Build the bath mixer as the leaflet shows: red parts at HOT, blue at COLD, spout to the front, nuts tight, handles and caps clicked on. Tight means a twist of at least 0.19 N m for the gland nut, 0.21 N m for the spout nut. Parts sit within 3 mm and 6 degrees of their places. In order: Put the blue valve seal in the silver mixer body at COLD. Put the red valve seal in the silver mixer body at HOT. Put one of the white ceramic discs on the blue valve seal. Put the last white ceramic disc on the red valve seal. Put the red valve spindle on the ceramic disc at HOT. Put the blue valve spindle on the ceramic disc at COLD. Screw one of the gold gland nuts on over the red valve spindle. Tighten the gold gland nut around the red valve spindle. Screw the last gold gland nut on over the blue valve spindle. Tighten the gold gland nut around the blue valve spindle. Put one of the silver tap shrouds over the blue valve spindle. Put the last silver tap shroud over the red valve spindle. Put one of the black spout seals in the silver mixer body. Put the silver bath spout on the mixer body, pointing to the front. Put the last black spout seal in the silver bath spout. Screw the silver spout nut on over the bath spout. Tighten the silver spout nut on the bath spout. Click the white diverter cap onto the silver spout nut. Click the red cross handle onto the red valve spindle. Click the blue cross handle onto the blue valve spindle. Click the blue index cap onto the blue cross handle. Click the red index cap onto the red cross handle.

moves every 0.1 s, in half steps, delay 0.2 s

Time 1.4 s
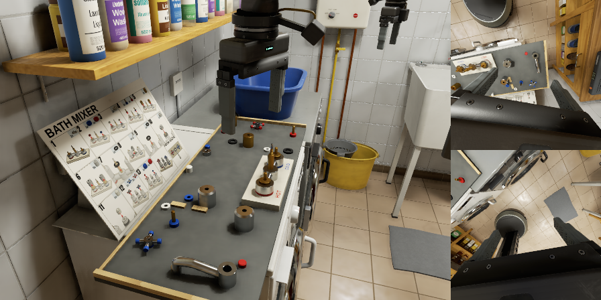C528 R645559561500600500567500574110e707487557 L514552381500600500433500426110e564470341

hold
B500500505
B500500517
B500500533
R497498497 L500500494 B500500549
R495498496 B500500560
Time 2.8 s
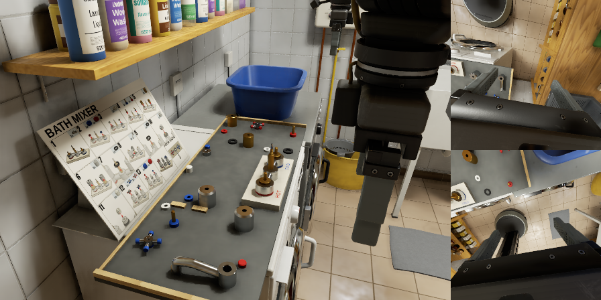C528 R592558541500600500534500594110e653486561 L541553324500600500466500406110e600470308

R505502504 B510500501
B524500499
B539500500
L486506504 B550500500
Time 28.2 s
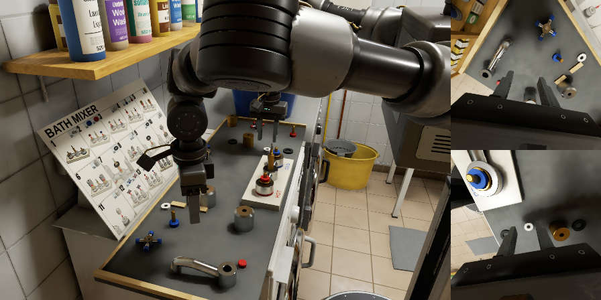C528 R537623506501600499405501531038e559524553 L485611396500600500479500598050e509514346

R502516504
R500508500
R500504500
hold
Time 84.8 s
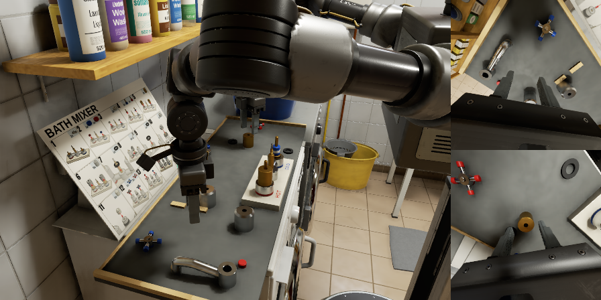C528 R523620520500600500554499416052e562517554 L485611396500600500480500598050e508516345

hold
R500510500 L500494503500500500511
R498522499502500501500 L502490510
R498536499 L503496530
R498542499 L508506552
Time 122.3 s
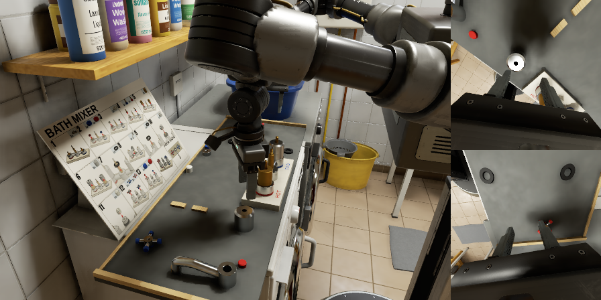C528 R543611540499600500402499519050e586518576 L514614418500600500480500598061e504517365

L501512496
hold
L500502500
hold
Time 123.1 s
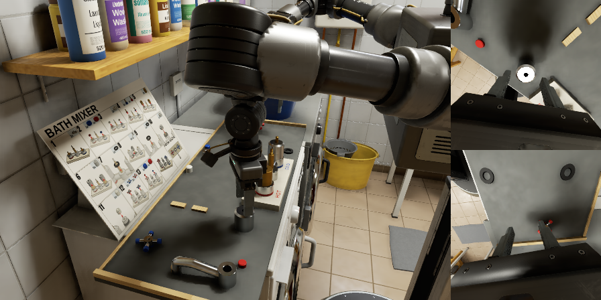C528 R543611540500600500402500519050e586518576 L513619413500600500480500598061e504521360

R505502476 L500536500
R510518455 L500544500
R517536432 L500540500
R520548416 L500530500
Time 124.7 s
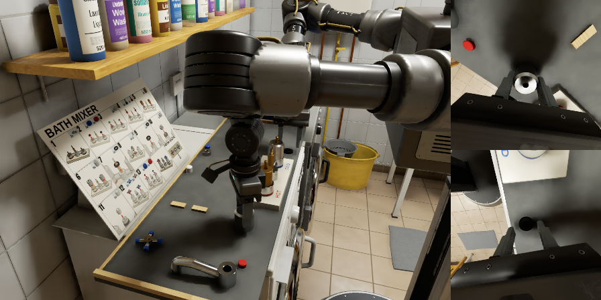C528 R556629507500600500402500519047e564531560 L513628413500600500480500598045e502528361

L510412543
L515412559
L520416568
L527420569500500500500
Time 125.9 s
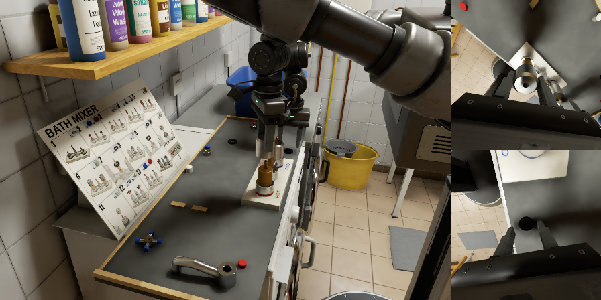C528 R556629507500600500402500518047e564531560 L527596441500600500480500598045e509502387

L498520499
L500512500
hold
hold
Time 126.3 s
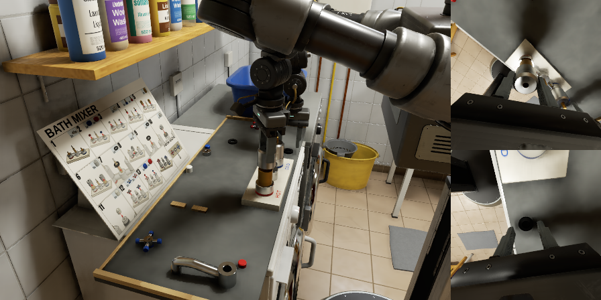C528 R555629507500600500402500518047e564531560 L528604442500600500480500598045e508508390

hold
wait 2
L501502498
L498506499
L498508499
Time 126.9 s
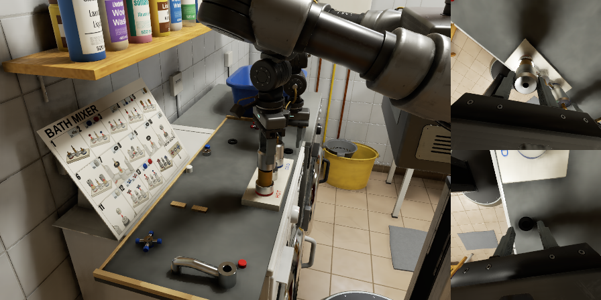C528 R555629507500600500402500518047e564531560 L528604442500600500480500598045e508509391

L498510499
L500512500
L500512500
L500512500
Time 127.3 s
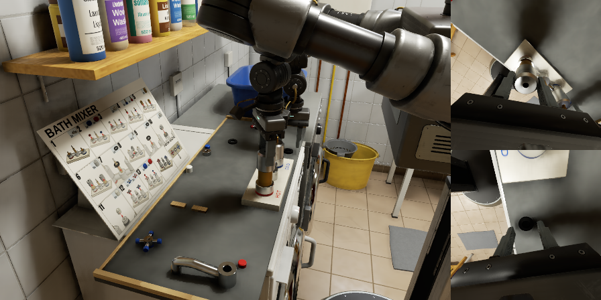C528 R555629507500600500402500518047e564531560 L528606442500600500480500598045e507510391

L500512500
L500512500
L500510500
L501510498
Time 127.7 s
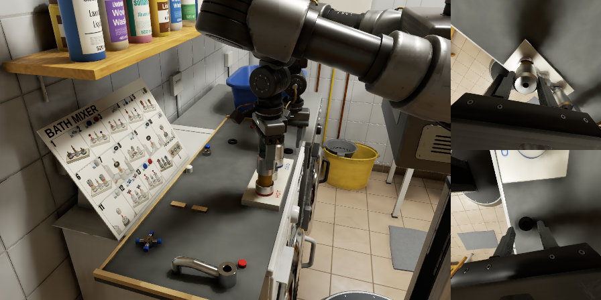C528 R555629507500600500402500518047e564531560 L528608442500600500480500598045e506512391

L501510498
L500512500
L500512500
L500512500
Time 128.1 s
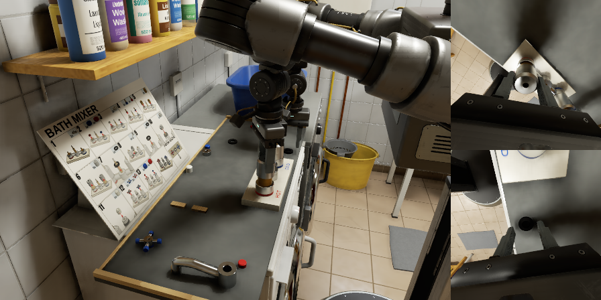C528 R555629507500600500402500518047e564531560 L528611441500600500480500598045e506514392

L500510500
L500512500
L500512500
L500512500
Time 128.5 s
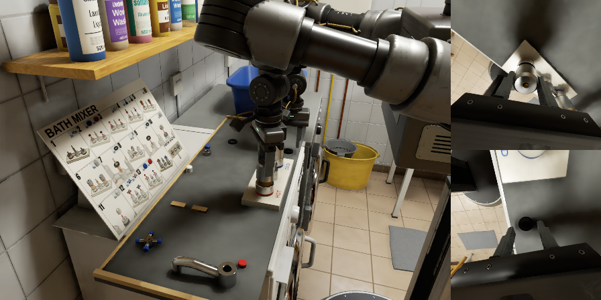C528 R555629507500600500402500518047e564531560 L528613442500600500480500598045e506516392

L500510500
L501510498
L501510498
hold
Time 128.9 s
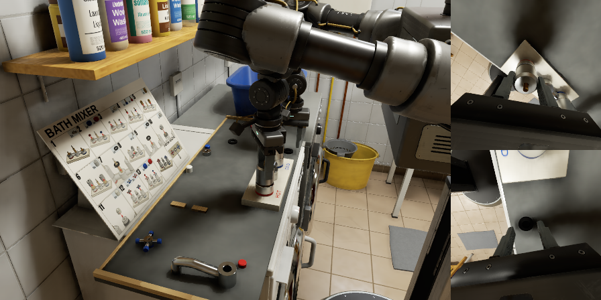C528 R555629507500600500402500518047e564531560 L528616442500600500480500598045e505518393

L500504500
hold
hold
L500500500
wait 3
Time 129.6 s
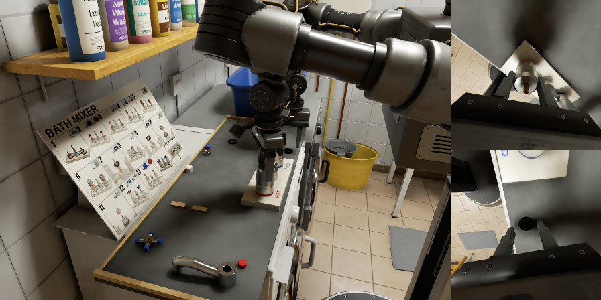C528 R555629507500600500402500518047e564531560 L528617442500600500480500598045e505519393

R500494497 L500500500500500500514
R501488493 L500500500500500500512
R507490477
R515494462
R530500457
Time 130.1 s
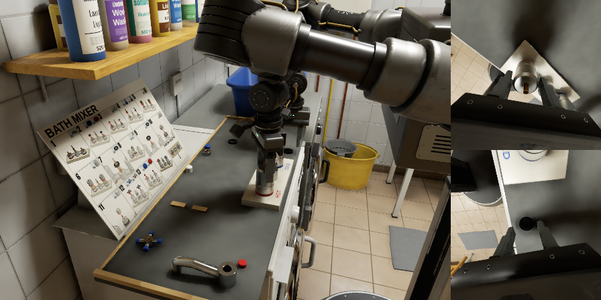C528 R556628506500600500402500519047e564531559 L528617442500600500480500598059e505519393

R541500462 L500498500
R539504473 L500488500
R524506484 L502472501500500500493
R511508494 L501448498
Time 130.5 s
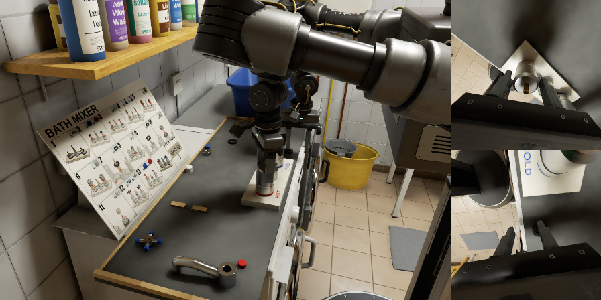C528 R562628498500600500402500518047e558531553 L528616441500600500480500598057e505519393

R504508498 L497430495
L484434478500504500500
L472456457500506500500
L459486432500510500500
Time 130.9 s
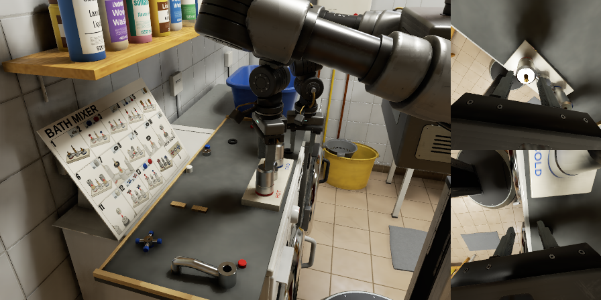C528 R564629497500600500402500518047e557533551 L527606441500600500480500598050e506512390

L448508414500512500500e494504407
L444522403500512500500e496514398
L447526400500512500500e500520397
L455528397500514500500e506524393
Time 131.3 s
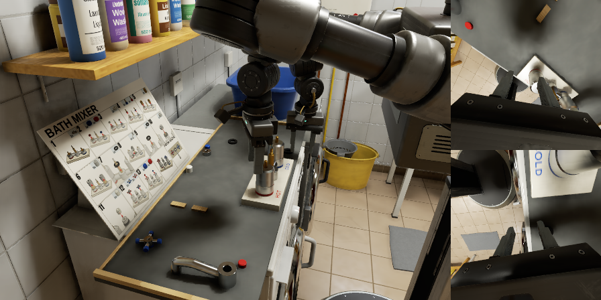C528 R564629497500600500402500518047e557533551 L519603427500600500487500599050e506509375

L459528395500514500500
L467528392500514500500
L473528388499512502500
L477528387499512502500
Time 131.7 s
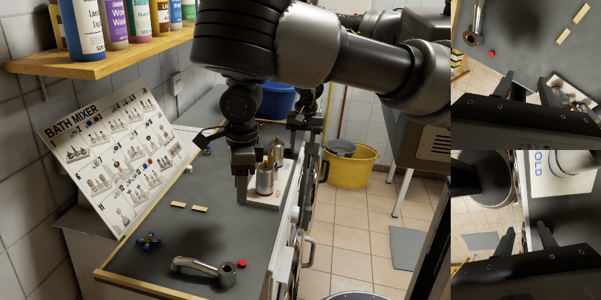C528 R564629497500600500402500518047e557533551 L510609406500600501496499600050e507513353

L479526391499514502500
L481524398500514500500e542524409
L483524408500512500500e542518422
L487520433
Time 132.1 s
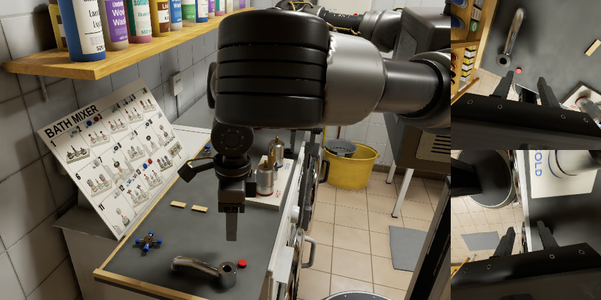C528 R564629497500600500402500518047e557533551 L505614384500600500506500600050e513520332

R500500500 L492518461497504500500
L498514485
L500510497
hold
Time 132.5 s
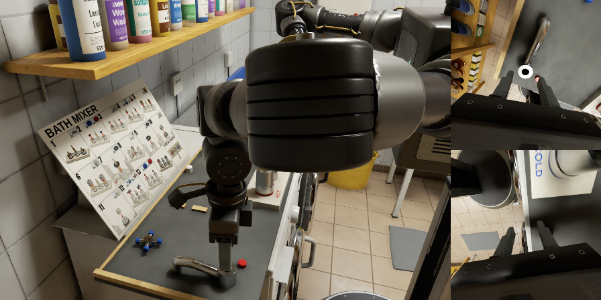C528 R564629497500600500402500518047e557533551 L503619372500600500511500599050e520523320

L500502500
hold
hold
hold
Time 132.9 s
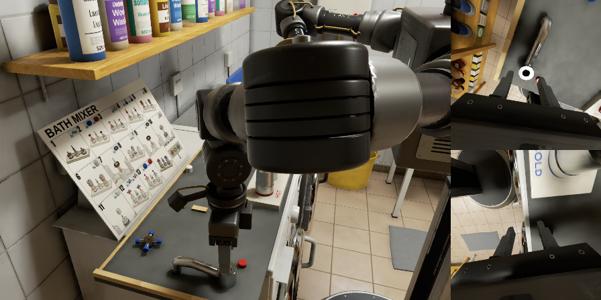C528 R564629497500600500402500518047e557533551 L503620371500600500511500599050e519524320

R499494502
R493488505
R478488516
R463494526
R460500539
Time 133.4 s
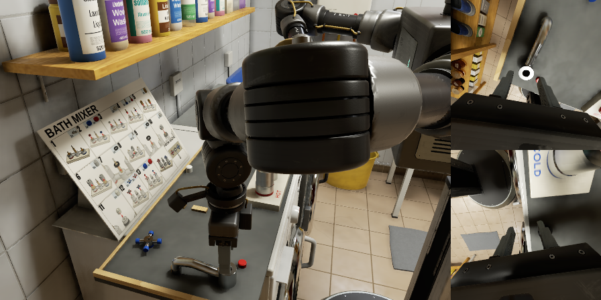C528 R563628497500600500402500518047e557532551 L503620372500600500511500599050e519524320

R469502545
R484504539
R496506526e517498520
R499508513
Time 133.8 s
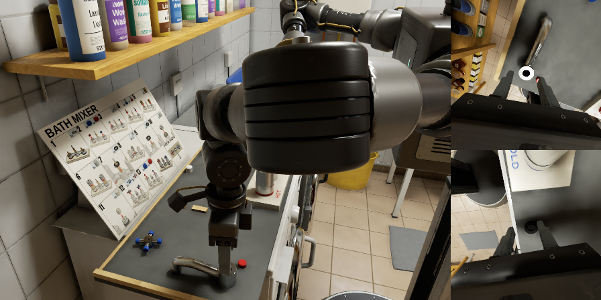C528 R556628504500600500402500518047e562531558 L503620372500600500511500599050e519524320

R499508504
L500500500
R500502500
hold
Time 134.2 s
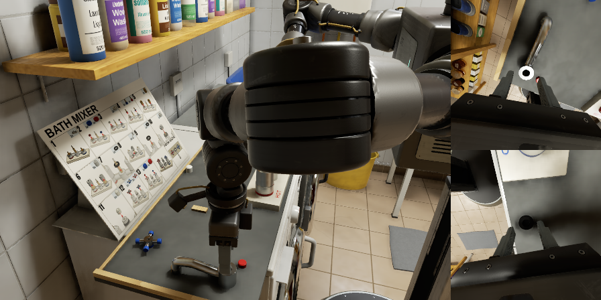C528 R556629508500600500402500518047e564531561 L503620371500600500511500599050e519524320

hold
hold
R500494497
R501488493
R507488477
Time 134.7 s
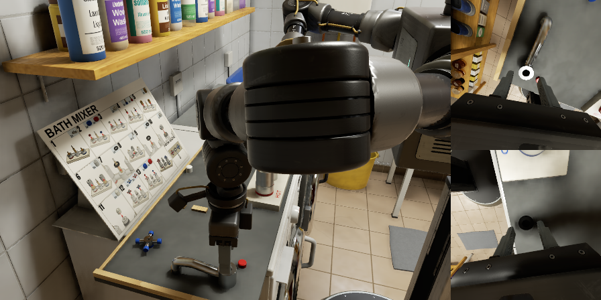C528 R556629508500600500402500518047e564532560 L503620372500600500511500599050e519524320

R515494462
R531498455
R541502462
R538504472
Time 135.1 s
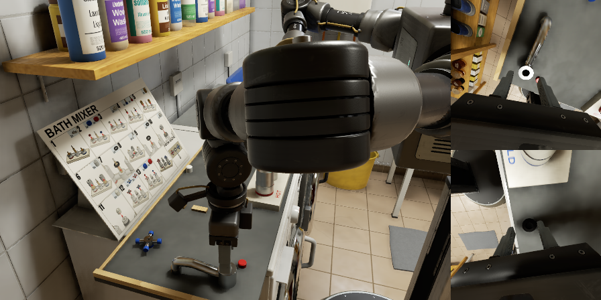C528 R557627504500600500402500518047e562530557 L503620372500600499511501599050e519524320

R524506484
R514508493
R504508498
hold
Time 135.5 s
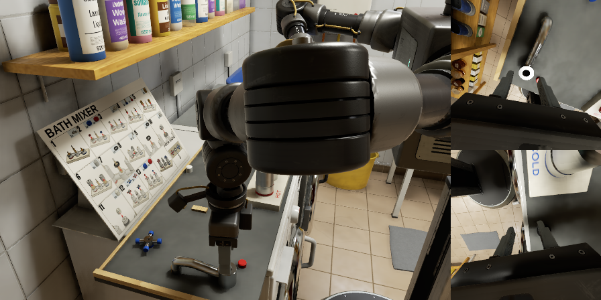C528 R564628498500600500402500518047e557532551 L503620372500600500511500599050e519524320

hold
hold
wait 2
R499494502
R493490505
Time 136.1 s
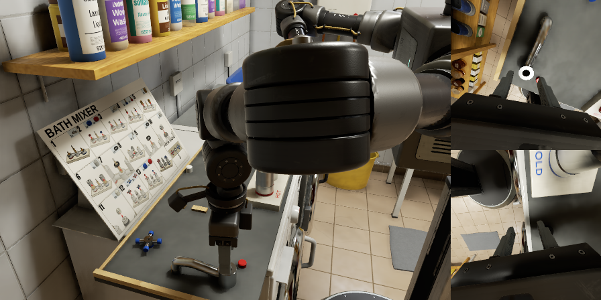C528 R564629497500600500402500518047e557533551 L503620372500600500511500599050e519524320

R480490514
R465496525
R460500537
R466502542e528492535
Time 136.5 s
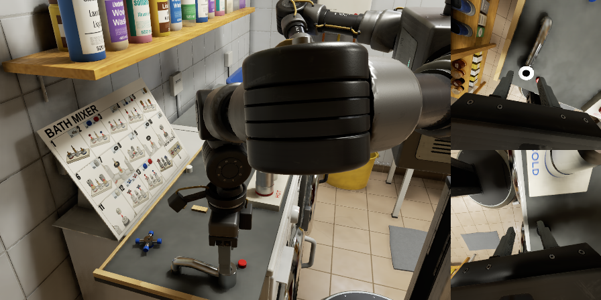C528 R562628498500600500402500518047e558531552 L503620371500600500511500599050e519524320

R478504537
R492506525
R498506511
R499506504
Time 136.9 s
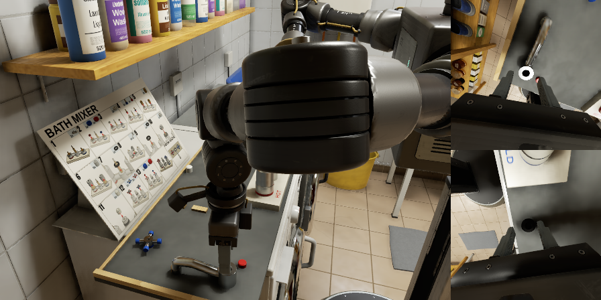C528 R556628506500600500402500518047e563530559 L503620372500600500511500599050e519524320

hold
hold
hold
hold
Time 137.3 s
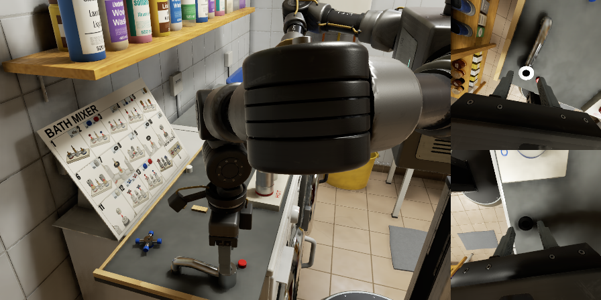C528 R555629507500600500402500518047e564531560 L503620372500600500511500599050e519524320

hold
R501510498
R500520500
R500526500
R500524500
R500516500
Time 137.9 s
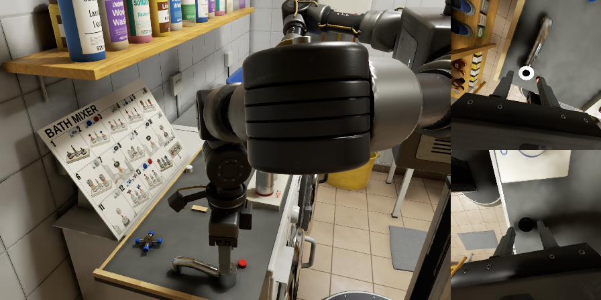C528 R555631507500600500402500518047e564533560 L503620372500600500511500599050e519524320

hold
hold
hold
R500500500500500500477
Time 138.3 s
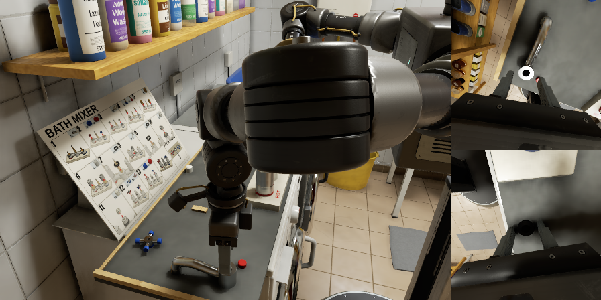C528 R555634507500600500402500518047e563536560 L503620372500600500511500599050e519524320

hold
hold
hold
hold
hold
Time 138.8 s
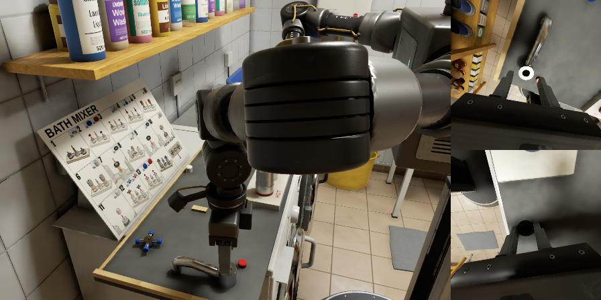C528 R555634507500600500402500518032e563536560 L503620372500600500511500599050e519524320

R501492498500500500491
R501478498
R495456496
R487436494
R470424479
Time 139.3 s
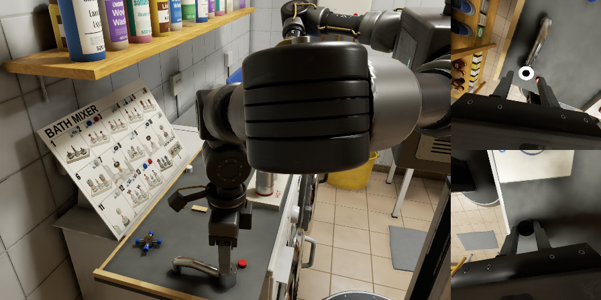C528 R555632507500600500402500518032e563535560 L503620372500600500511500599050e519524320

R455420460e482426460
R448422441
R452420431
R457420425
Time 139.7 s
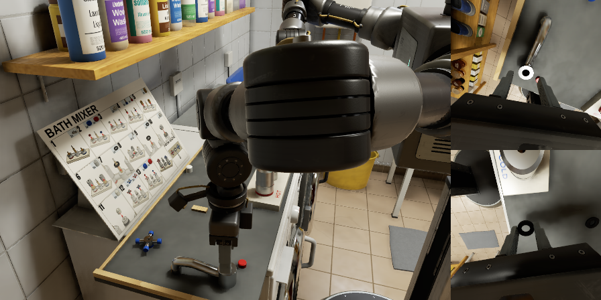C528 R549617502500600500402500518032e562523556 L503620372500600499511501599050e519524320

R460422425
R462438416
R464460405
R471476403e468480409
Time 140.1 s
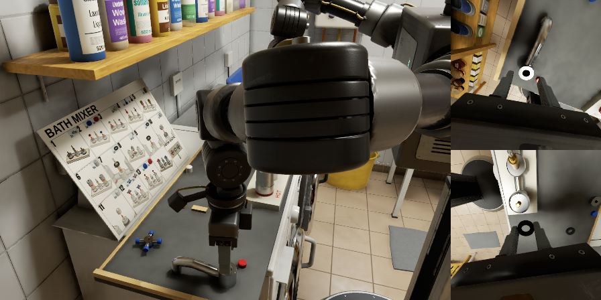C528 R540601487500600500402500519032e557510543 L503620372500600499511500599050e519524320

R479482415
R487488427
R494500437
R498522451
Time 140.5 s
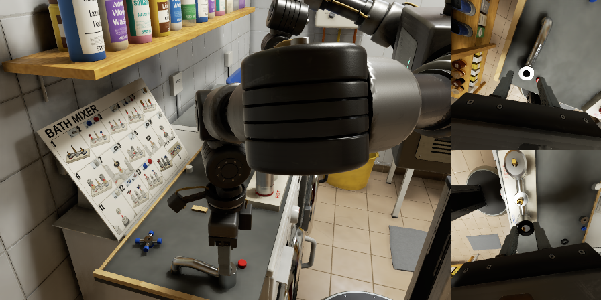C528 R535596468501600500402500519032e551505525 L503620371500600500511500599050e519524320

R498548469
R499560486
R500552497
R500534503
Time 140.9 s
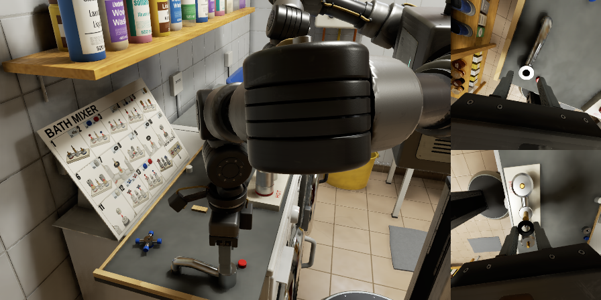C528 R534602460500600500402500519032e547509515 L503620371500600500511500599050e519524320

R500518503
R500508500
hold
hold
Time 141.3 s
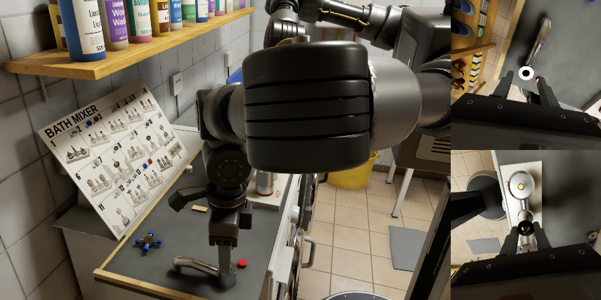C528 R534608460500600500402500518032e545515515 L503620372500600500511500599050e519524320

hold
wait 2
R502502501
R502506501
R502510501
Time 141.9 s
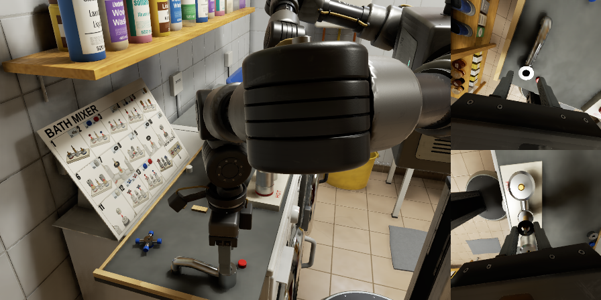C528 R534608459500600500402500518032e545515514 L503620372500600500511500599050e519524320

R502510501
R502510501
R500512500
R500512500
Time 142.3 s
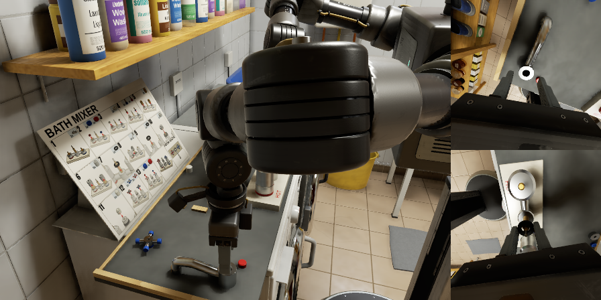C528 R534610460500600500402500519032e545517515 L503620372500600500511500599050e519524320

R500512500
R500512500
R500512500e498504499
R500512500e498504499
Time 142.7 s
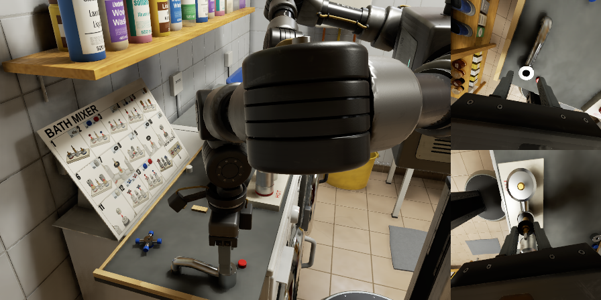C528 R534612460500600500402500518032e544518514 L503620372500600500511500599050e519524320

R500512500e498504499
R502512501
R502512501
R500512500
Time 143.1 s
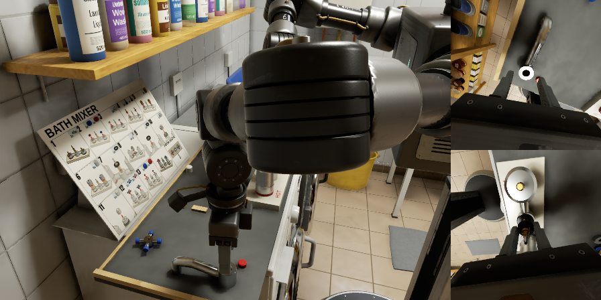C528 R534615460500600500402500519032e544520514 L503620372500600500511500599050e519524320

R500512500
R500510500
R501510498
R501512498
